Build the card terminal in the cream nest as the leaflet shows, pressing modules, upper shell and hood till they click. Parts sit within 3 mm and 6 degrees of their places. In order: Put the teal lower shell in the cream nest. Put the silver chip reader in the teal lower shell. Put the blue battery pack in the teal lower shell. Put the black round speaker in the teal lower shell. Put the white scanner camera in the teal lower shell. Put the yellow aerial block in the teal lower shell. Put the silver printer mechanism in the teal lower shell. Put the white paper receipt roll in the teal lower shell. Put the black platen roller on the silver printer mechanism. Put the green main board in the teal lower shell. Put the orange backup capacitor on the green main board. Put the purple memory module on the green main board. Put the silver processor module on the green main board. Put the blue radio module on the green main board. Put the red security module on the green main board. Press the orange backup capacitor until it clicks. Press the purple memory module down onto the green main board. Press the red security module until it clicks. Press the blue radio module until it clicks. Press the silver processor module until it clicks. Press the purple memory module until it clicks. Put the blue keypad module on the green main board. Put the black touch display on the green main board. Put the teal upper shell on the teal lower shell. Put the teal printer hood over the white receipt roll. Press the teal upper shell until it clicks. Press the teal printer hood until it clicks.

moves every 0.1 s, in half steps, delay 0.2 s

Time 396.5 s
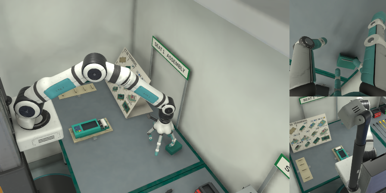C540 R542774492500600500600500502098t500442647i610465632m533546647r466546646l387463629e458658482

R562506488500470498500
R550510488500476498500
R531512492500484498500
R517512494500492500500
R506506497500496500500
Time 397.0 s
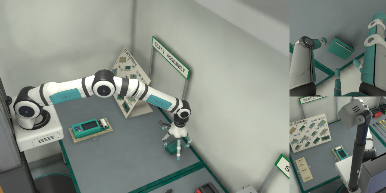C540 R562776488500600500594500535098t500442647i610465632m533546647r466546646l387463629e467677481

hold
hold
hold
hold
hold
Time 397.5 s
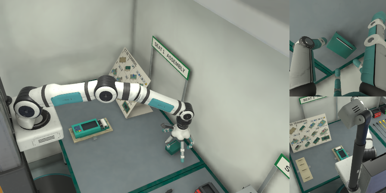C540 R565778487500600500592500539098t500442647i610465632m533546647r466546646l387463629e469682480

R498498502
hold
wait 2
R494510499500502498500
R494522497
R496524497
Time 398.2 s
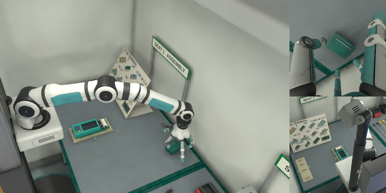C540 R565778488500600500592500539098t500442647i610465632m533546647r466546646l387464629e469682481

R498520498
R498514500
R496510499
hold
R498500500
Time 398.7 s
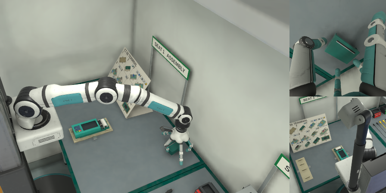C540 R565784487500600500593499538098t500442647i610465632m533546647r466546646l387463629e469684480

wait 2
Rt500502500i503499497m499499500r501499500
Rt500505500m497496500r503496500
Rt500509500m495493500r505493500
Rt500510500m497496500r506492500
Rt500505500m497496500r503496500
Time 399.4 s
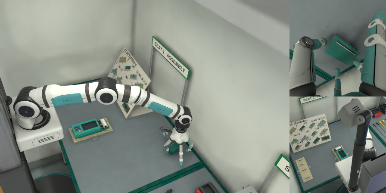C540 R565785487500600500593499538096t500444647i610464632m533545647r467545646l387463629e469685480

Rt500499500m500499500r503496500
Rt500503499i502499498m498496499r501499500l501500501
Rt500507498i499500501m496494498r503497499l506502505
Rt500509498i495501504m495493498r503496499
Rt500509499i493502506m495492499l506502505
